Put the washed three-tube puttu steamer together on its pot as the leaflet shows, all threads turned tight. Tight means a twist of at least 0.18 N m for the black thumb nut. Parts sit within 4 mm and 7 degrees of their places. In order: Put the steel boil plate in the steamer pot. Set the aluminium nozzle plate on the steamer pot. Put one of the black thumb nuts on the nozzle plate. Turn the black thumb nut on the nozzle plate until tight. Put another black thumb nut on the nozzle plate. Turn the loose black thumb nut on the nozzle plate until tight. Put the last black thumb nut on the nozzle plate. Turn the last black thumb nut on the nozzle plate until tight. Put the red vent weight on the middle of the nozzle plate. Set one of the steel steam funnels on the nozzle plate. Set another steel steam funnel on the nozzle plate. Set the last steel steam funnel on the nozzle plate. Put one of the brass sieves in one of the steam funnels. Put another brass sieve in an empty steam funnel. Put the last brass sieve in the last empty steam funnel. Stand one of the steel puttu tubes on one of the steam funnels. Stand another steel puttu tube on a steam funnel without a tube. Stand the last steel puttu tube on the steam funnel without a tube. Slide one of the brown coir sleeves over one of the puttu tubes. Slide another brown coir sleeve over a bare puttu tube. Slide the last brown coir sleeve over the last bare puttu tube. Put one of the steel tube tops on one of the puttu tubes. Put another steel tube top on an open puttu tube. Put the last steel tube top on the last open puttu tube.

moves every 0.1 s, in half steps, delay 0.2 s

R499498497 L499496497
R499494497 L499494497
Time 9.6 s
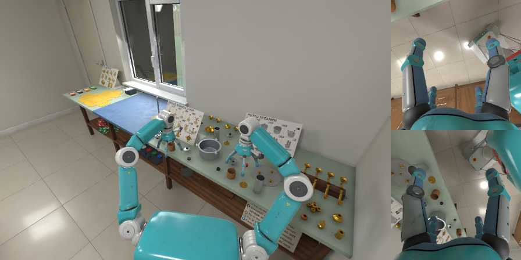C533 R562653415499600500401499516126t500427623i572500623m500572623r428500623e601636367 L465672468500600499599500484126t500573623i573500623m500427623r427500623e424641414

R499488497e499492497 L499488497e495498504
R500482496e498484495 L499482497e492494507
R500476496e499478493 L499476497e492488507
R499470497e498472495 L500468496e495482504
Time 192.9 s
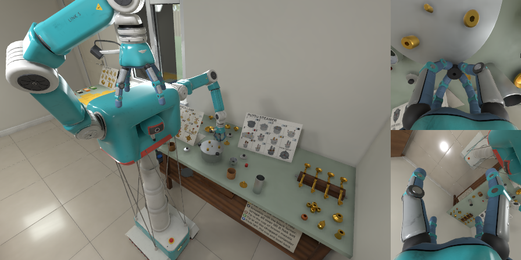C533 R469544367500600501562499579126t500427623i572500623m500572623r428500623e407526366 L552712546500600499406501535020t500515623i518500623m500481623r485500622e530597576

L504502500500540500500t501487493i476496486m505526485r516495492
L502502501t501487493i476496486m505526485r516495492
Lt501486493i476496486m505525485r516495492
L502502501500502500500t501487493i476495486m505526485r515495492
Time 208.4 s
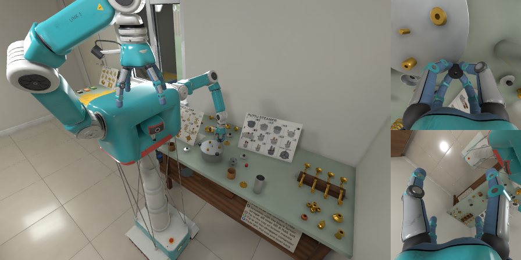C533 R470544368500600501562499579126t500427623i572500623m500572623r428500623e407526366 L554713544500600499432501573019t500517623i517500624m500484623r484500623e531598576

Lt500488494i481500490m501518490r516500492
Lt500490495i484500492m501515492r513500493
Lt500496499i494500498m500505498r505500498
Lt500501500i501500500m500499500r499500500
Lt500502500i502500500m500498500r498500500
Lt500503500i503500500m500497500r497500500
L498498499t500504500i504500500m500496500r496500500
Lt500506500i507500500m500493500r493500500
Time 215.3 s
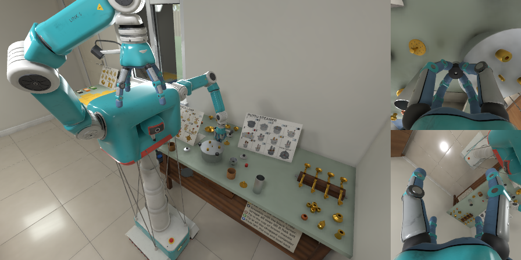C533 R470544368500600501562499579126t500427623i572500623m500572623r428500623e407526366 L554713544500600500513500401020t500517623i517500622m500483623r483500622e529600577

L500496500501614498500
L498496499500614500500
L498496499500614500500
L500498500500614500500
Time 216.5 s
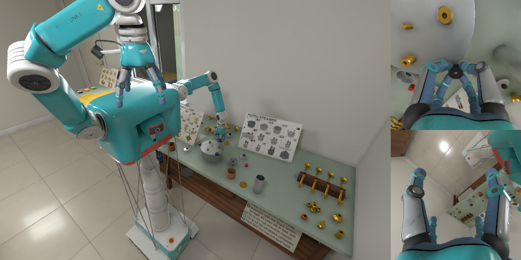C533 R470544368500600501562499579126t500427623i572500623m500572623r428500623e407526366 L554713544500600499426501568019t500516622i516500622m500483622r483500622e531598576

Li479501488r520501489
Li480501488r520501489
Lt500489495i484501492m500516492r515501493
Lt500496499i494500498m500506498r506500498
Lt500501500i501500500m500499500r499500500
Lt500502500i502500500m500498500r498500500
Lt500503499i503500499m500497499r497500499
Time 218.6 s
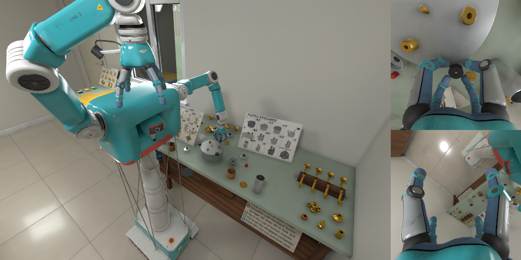C533 R470544367500600501562499579126t500427623i572500623m500572623r428500623e407526366 L554713544500600500404500527036t500525623i525500623m500475623r475500623e531598575

L500498500500390500500
L500498500499392502500
L499498502499392502500
L497498501500390500500
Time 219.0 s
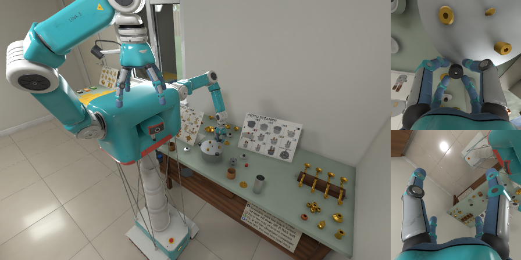C533 R470544368500600501562499579126t500427623i572500623m500572623r428500623e407526366 L554713544500600500416500446036t500525623i525500623m500475623r475500623e530599576

L498498499500390500500
L500498500500390500500
L499498502500390500500
L500498500498392499500
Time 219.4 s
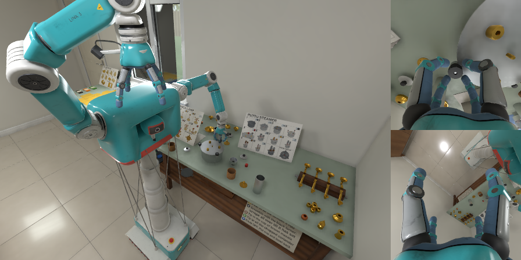C533 R470544368500600501562499579126t500427623i572500623m500572623r428500623e407526366 L554713544500600500483500401036t500525623i525500623m500475623r475500623e529600577

L500498500498392499500
L500496500500390500500e500500500
L499496502500390500500
L500498500500390500500
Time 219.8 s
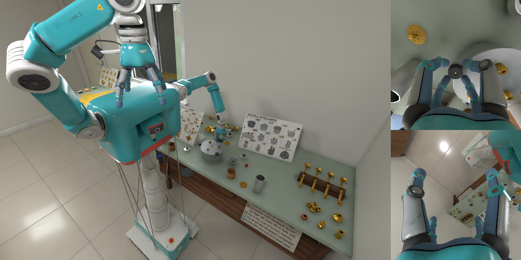C533 R470544368500600501562499579126t500427623i572500623m500572623r428500623e407526366 L554713544500600500561500421036t500525623i525500623m500475623r475500623e528601578

L497498501499390502500
L499498502497392501500
L499498502500392500500
L500498500500390500500
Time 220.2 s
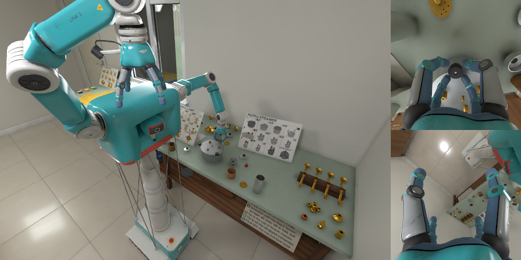C533 R470544368500600501562499579126t500427623i572500623m500572623r428500623e407526366 L554713544499600500600501492036t500525623i525500623m500475623r475500623e527601578

L500498500500390500500
L499498502500390500500
L500498500500390500500
L498498499498396499500e496504503
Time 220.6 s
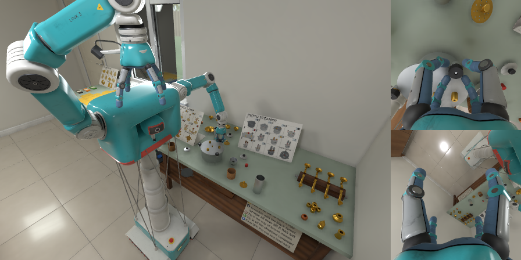C533 R470544368500600501562499579126t500427623i572500623m500572623r428500623e407526366 L554713544499600500573501568036t500525623i525500623m500475623r475500623e526602579

L500498500498420499500
L499498502499448502500
L497498501499474502500
L500498500500492500500
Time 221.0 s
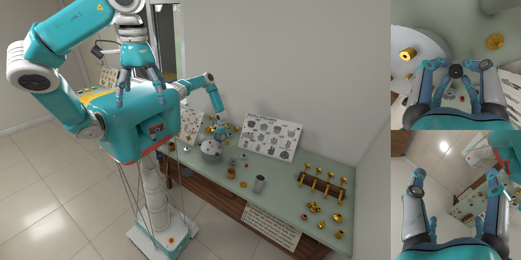C533 R470544368500600501562499579126t500427623i572500623m500572623r428500623e407526366 L554713544500600499508501600036t500525623i525500623m500475623r475500623e525603580

hold
hold
hold
hold
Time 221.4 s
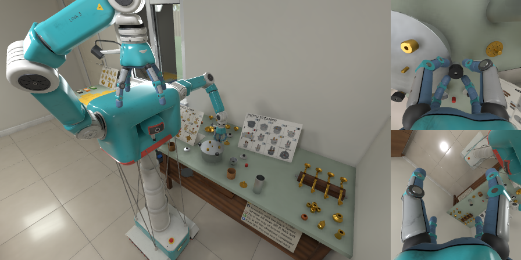C533 R470544368500600501562499579126t500427623i572500623m500572623r428500623e407526366 L554713544500600499496501600036t500525623i525500623m500475623r475500623e525603580

L500496500t500495500i495500500m500504501r505500500
hold
Lt500495500i495500500m500505500r505500500
Lt500495500i495500500m500506500r505500500
Lt500495500i495500500m500506500r505500500
L500498500500506500500t500494500i495500500m500506500r505500500
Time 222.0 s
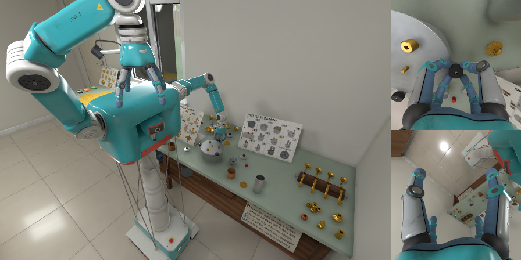C533 R470544368500600501562499579126t500427623i572500623m500572623r428500623e407526366 L554713544500600499497501600027t500520623i520500623m500479623r480500623e525603580

L501498498500544500500t500500499i499500500m500501500r506500500
L501498498500584500500t500495497i493500497m500507497r506500497
L500498500501602498500t500488494i484500492m500516492r514500492
L500498500501604498500t500482491i476500486m500523487r521500487
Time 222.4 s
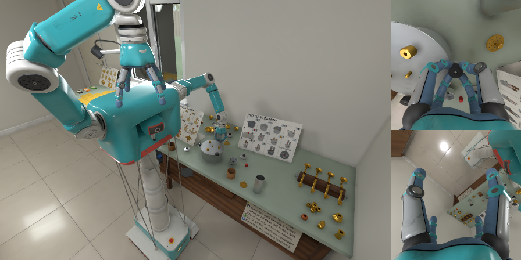C533 R469544368500600501562499579126t500427623i572500623m500572623r428500623e407526366 L554712544499600499519501598023t500518624i519500624m500482624r483500624e525603580

L500496500500604500500t500483491i476500486m500523486r522500487
L500496500500606500500m500523486
L500496500501606498500
L500496500501606498500
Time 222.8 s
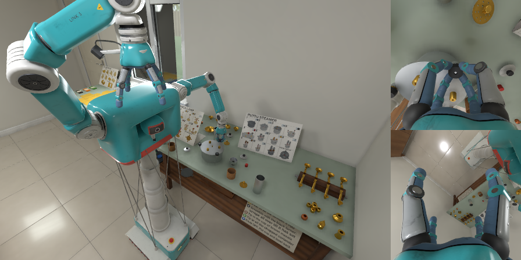C533 R470544368500600501562499579126t500427623i572500623m500572623r428500623e407526366 L554713544499600499583501555019t500516623i517500623m500484623r484500623e526602579

L500496500500604500500
L500496500500604500500
L500496500501606498500
L500496500501606498500
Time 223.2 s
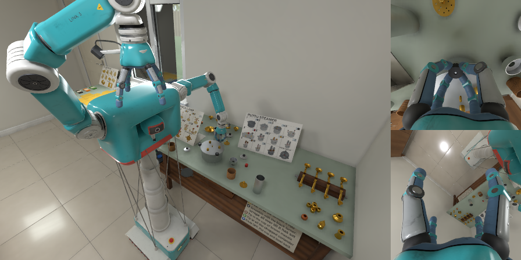C533 R470544368500600501562499579126t500427623i572500623m500572623r428500623e407526366 L554713544499600500598501479019t500516623i517500623m500484623r484500623e527601578

L500496500500604500500
L500496500500600500500
L500496500500578500500
L500496500500552500500
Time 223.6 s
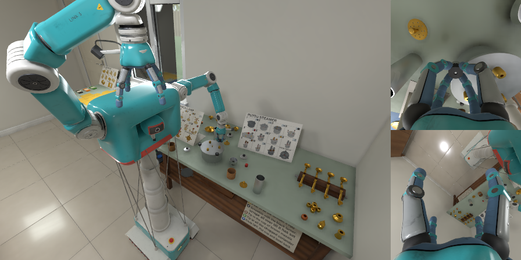C533 R470544368500600501562499579126t500427623i572500623m500572623r428500623e407526366 L554713544500600500554500416019t500516623i517500623m500484623r484500623e528600578

L500496500500526500500
hold
hold
hold
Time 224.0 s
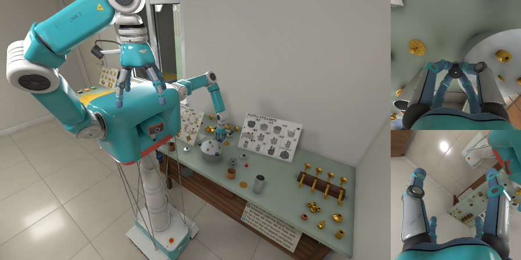C533 R470544368500600501562499579126t500427623i572500623m500572623r428500623e407526366 L554713544500600500523500403019t500516623i517500623m500484623r484500623e529600577

hold
L500496500501548498500
L500496500501590498500
L500496500500574500500
L500496500500538500500
L500496500500514500500
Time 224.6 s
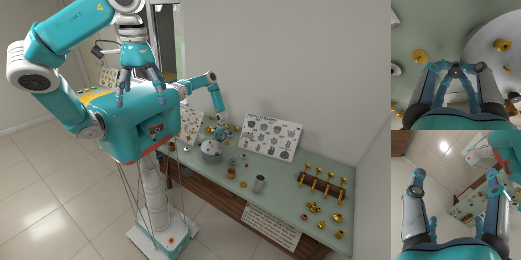C533 R470544368500600501562499579126t500427623i572500623m500572623r428500623e407526366 L554713544500600500490500400019t500516623i517500623m500484623r484500623e529600577

hold
Li477501486m501523486
Li477501486m501523486
Li477501486m501523486
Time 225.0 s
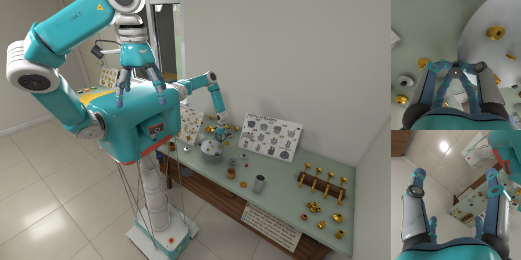C533 R470544368500600501562499579126t500427623i572500623m500572623r428500623e407526366 L554713544500600500473500404019t500516623i517500623m500484623r484500623e529600577

Li477501486m501523486
L500494500i477501486m501523486
Li477501486m502523486
Li477501486m502523486r521501487
Li477501486m502523486r521501487
L500494500i477501486m502523486r521501487
Li477501486m502523486r521501487
L500494500500526500500i477501486m502523486r521501487
L500494500500572500500i477501486m502523486r521501487
L500494500501582498500i477501486m502523486r521501487
L500494500501554498500i477501486m502523486r521501488
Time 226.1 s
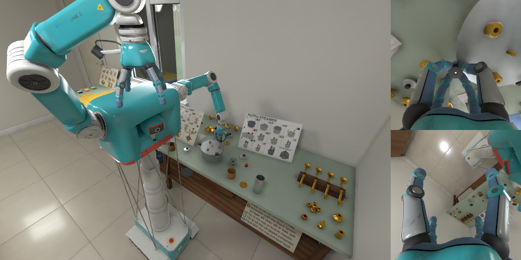C533 R470544368500600501562499579126t500427623i572500623m500572623r428500623e407526366 L554713544500600500459500409019t500516623i517500623m500484623r484500623e529600577

L500494500500524500500i477501486m502523486r521501488
L497494501500508500500i477501486m502523486r521501488
Li477501486m502523486r521501487
Li477501486m502523486r521501488
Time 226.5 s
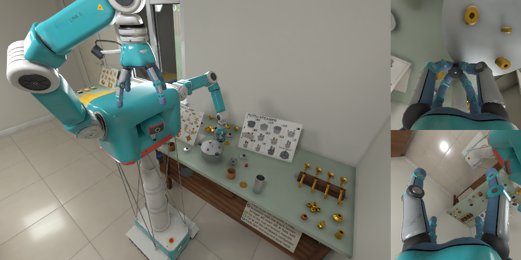C533 R470544368500600501562499579126t500427623i572500623m500572623r428500623e407526366 L555713544500600500430500428019t500516623i517500623m500484623r484500623e530599577

Li477501486m502523486r521501488
Li477501486m502523486r521501488
Li477501486m502523486r521501488
L497492501i477501486m502523486r521501488
Li477501486m502523486r521501488
Li477501486m502523486r521501488
Li477501486m502523486r521501488
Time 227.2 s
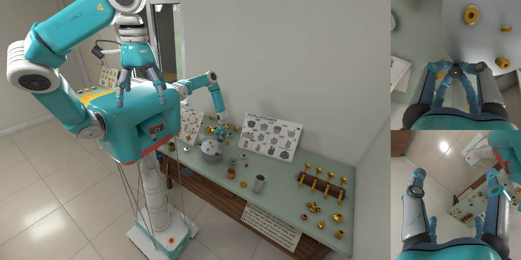C533 R470544368500600501562499579126t500427623i572500623m500572623r428500623e407526366 L554713544500600500430500428019t500516623i517500623m500484623r484500623e530599577

Li477501486m502523486r521501488
L497494501500510500500i477501486m503523486r521501488
L497494501500550500500i477501486m503523486r521501488
L500494500500586500500i477501486m503523486r521501488
L500494500500570500500i476501486m503523486r521501488
L497494501500538500500i477501486m503523486r521502488
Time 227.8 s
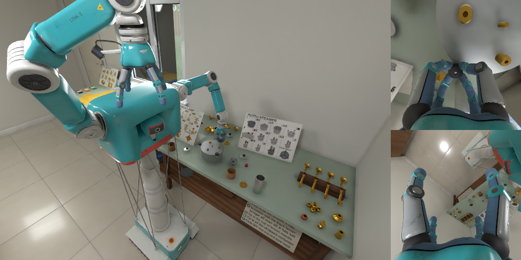C533 R470544368500600501562499579126t500427623i572500623m500572623r428500623e407526366 L554713544500600500420500440019t500516623i517500623m500484623r484500623e530599576

Lt501484491i477502486m503523486r521502488
L497492501500506500500t501484491i477502486m503523486r521502488
Lt501484491i477502486m503523486r521502488
Lt501484491i477502486m503523486r521502488
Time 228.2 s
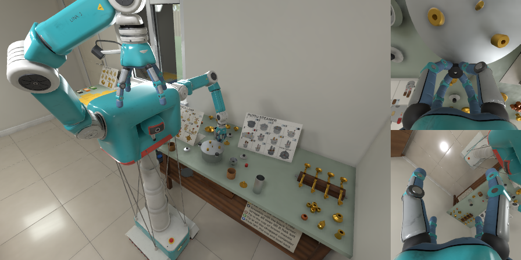C533 R470544368500600501562499579126t500427623i572500623m500572623r428500623e407526366 L554713544500600499404500471019t500516623i517500623m500484623r484500623e530599576

Lt500488494i482501490m502518490r516501491
Lt500496498i493500497m501506497r506500497
Lt500501500i501500500m500499500r499500500
Lt500502500i502500500m500498500r498500500
Lt500503500i503500500m500498500r497500500
Lt500504500i503500500m500497500r496500500
